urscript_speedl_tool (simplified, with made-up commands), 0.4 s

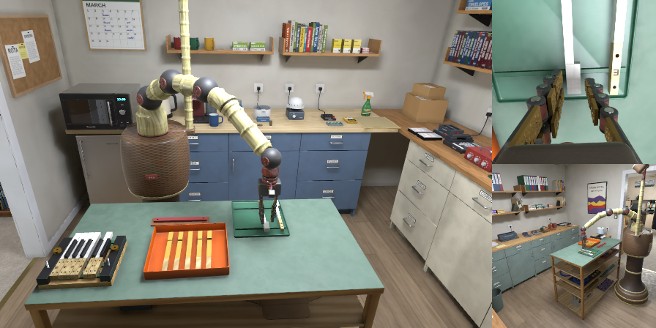R 109 783 1141, 0 100 1, 100 0 8, 30. Base. Camera 853, 1 42 91, 100 -2 0

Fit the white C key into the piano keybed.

speedl(in_tool([-0.001, -0.001, 0.054, 0.01, -0.02, 0.01]), a=5)
rq_move(225)
set_base([0.000, 0.000, 0.000])
